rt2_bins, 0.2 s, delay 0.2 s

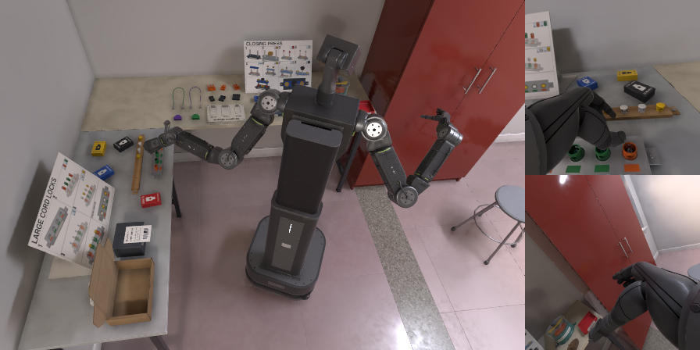R 345 -460 367, 66 68 -32, 71 -70 1, 81, tips 13 -10 103, 18 89 104, 3 90 105, -11 90 102, -24 88 86. L -33 776 62, 37 43 -82, 71 -71 -5, 16, tips 13 -19 104, 13 -59 105, 6 -37 62, -8 -34 56, -17 -33 50. Base. Camera -1031 -50 1309, 63 15 -77, 30 -95 6

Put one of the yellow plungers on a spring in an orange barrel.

0 128 128 128 128 128 128 0 128 128 128 128 128 128 128 128 128 128 128 128 128 128 128 120 133 125 137 121 154 204 128 128 128 128 128 128 128 128 128 128 128 128 128 128 128 128 128 128
